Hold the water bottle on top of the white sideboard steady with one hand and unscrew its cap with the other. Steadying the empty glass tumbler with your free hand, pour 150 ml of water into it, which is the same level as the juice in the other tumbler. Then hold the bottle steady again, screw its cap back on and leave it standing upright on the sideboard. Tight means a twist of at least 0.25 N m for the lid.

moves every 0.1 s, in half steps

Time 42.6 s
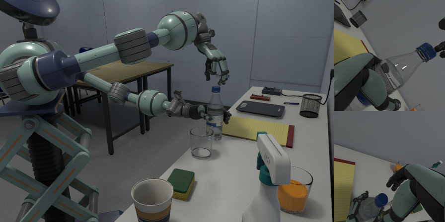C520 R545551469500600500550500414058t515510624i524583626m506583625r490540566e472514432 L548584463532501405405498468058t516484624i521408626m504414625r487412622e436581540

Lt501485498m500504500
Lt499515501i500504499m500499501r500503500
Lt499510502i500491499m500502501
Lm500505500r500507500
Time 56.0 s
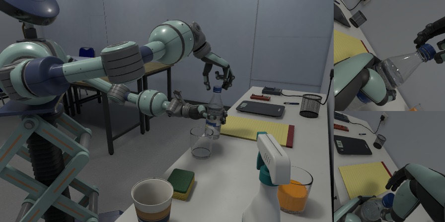C520 R546558469501600500600499509049t513516623i524577625m507582625r490540563e470521400 L547584463532501405405498468023t516466622i521421625m504436622r488427621e436581540

Rm500498500
Rt501501501m500497500r500500502
Rm500497500
Rm500497500
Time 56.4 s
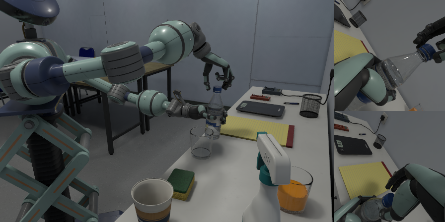C520 R546558469501600500600499509047t514516624i524577625m507579625r490540566e470521400 L547584463532501405405498468023t516466622i521421625m504436622r488427621e436581540

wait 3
R498500500
R498502500 Lt500488496m500502499r499502500
hold
hold
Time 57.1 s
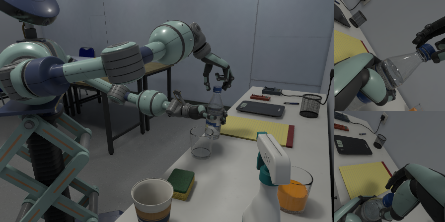C520 R546558469501600500600499509046t515517625i524577625m507577625r490540566e470521400 L547584463532501405405499468022t516465622i521421625m504435622r488428621e436581540

hold
R498498494500518502500
R499498488500542502500
R499500492500570502500e513490567
